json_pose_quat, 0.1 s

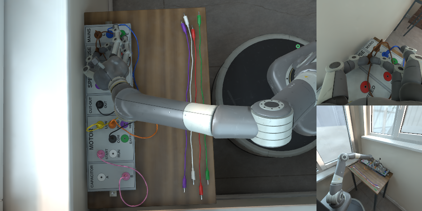R 664 -380 70, 7 -83 -56, -97 -18 14, 3, tips 0 -14 158, 30 94 176, 0 12 163, -30 94 176. Base. Camera 614 12 1373, -4 -11 -99, -90 43 -1
{"arm": {"position": [0.664, -0.380, 0.070], "rotation": [0.346, 0.699, -0.539, 0.318], "gripper": 0.003, "thumb": [0.000, -0.014, 0.158], "index": [0.030, 0.094, 0.176], "middle": [0.000, 0.012, 0.163], "ring": [-0.030, 0.094, 0.176]}, "base": [0.000, 0.000, 0.000]}

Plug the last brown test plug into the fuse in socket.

{"arm": {"position": [0.664, -0.381, 0.065], "rotation": [0.346, 0.700, -0.539, 0.316], "gripper": 0.000, "thumb": [0.000, -0.003, 0.152], "index": [0.030, 0.093, 0.176], "middle": [0.000, -0.007, 0.150], "ring": [-0.030, 0.095, 0.176]}}
